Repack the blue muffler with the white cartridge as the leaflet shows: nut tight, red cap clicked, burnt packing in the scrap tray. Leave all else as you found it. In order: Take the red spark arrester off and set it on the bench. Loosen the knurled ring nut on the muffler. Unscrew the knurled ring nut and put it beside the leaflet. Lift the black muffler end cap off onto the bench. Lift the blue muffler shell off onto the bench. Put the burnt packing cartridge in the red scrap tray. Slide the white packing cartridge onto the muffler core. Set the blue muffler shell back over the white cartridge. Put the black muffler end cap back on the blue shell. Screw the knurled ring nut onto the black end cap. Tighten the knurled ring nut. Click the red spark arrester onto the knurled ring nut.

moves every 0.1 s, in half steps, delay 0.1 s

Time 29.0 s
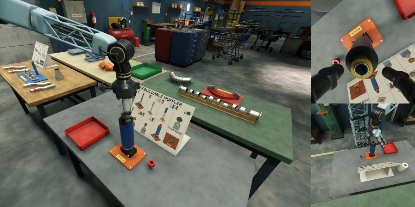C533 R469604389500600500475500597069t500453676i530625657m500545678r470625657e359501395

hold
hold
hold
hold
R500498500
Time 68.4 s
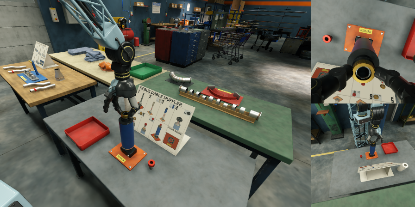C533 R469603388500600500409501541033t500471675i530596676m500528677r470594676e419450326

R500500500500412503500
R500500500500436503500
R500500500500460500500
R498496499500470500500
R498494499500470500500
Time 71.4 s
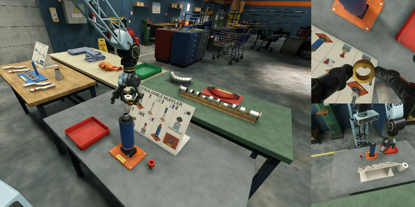C533 R468613427499600499403500523033t500471675i530596676m500528677r470594676e426468352

R460596530501526498500
R457596527501526498500
R455596526501528498500
R453596525503528500500
R450596519503526500500
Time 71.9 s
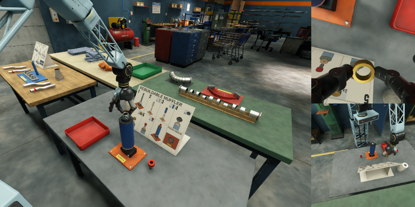C533 R457640436500600499412501547033t500471675i530596676m500528677r470594676e422484369

R449592517501526498500
R453586515501524498500e465558546
R457574513503522500500
R470554507502516501500
R483534502500510500500
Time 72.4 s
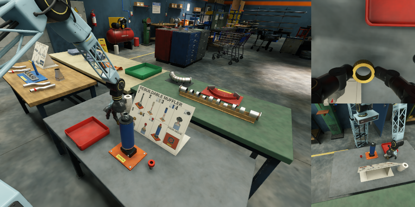C533 R444664441500600499426500567033t500471675i530596676m500528677r470594676e415500382

R493516500
R497504500
hold
hold
hold
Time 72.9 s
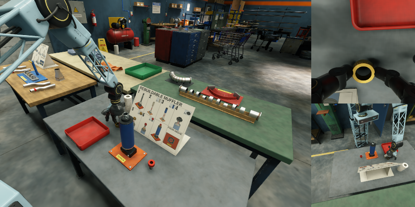C533 R442668442500600499429500570033t500471675i530596676m500528677r470594676e413504384

R500502500
R500506500
R500508500
R500508500t500520493m500469488
R500506500t500507498m500489497
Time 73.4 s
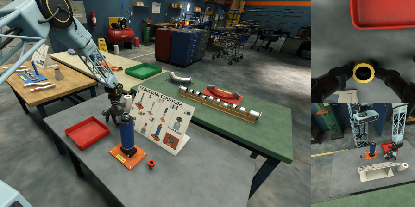C533 R442670442500600499429500570033t500471675i530596676m500528677r470594676e413504385

R501504498t500499500m500500501
Rm500500499
Rm500501500
Rt500500499
Rt500497500i500504498m500502500r500504498
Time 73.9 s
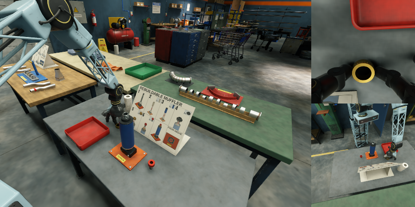C533 R442670442500600500429500570038t500469676i530596676m500530678r470594676e414505385

Rt500494500i500512494m500506500r500512494
Rt500493500i500517491m500507500r500516491
R500488500t500495500i500516490m500507500r500521488
R500472500t500498500i500516489m500506500r500514491
R500464500i500512490m500501500r500511492
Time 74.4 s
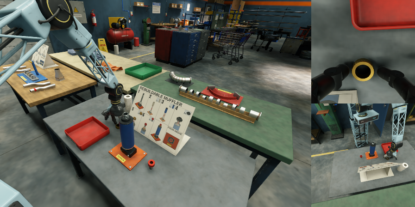C533 R442669442500600500428500570051t500462675i530613666m500537678r470615665e414504384

R500470500i500509493m500498500r500507494
R500482500r500507495
Ri500505496
Ri500503497
hold
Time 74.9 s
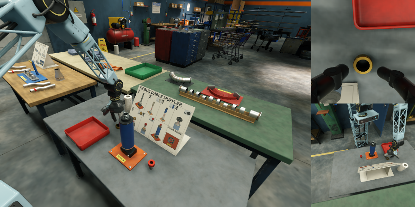C533 R442664442500600500428500570050t500462675i530624658m500536678r470624657e413500382

Ri500502498r500501499
Rt500495502m500505502
Rt500478506m500521505
Rt500462505m500539504r500502498
Rt500452499m500541500
Rt500463495m500535495
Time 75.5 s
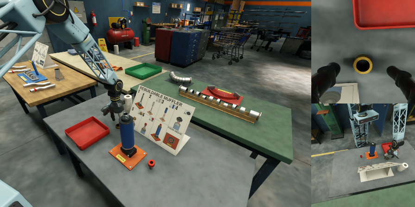C533 R442664442500600499429500570102t500438682i530623659m500563683r470623658e413500382

Rt500479495
Rt500489496
Rt500495498m500504499
R500498500t500498499i500502498m500499500r500502498
R501482498502496501500t500503499m500495500
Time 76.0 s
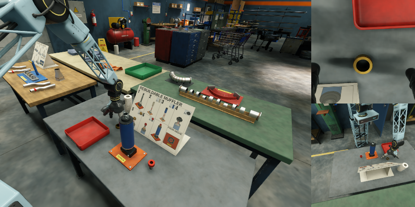C533 R442664442500600499429500570152t500408676i530623659m500590678r470623659e413500382

R503462492502492501500t500507500m500491500
R510432480500486500500t500509500m500490500
R514412468500478500500t500510500m500490500e499428452
R519400459500476500500t500510500m500490500
R524400453500476500500t500508500m500489500
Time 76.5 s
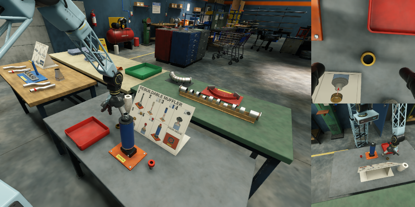C533 R444648436500600501420500560133t500419677i530622660m500576678r470622659e414489375

R527404448497474500500t500506500m500489500
R530406445497474500500t500506499m500489500
R529406442499476502500t500507499m500489500
R531408440499476502500t500508499m500489500
R533412437497476500500t500508500m500489500
